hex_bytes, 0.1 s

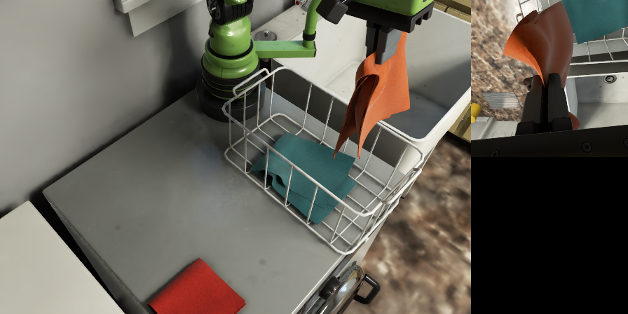R 204 358 472, 11 99 -13, -68 17 71, 4. Camera 752, 0 79 62, 100 0 0

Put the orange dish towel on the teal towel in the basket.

7F57C092779F7E67EFFFF
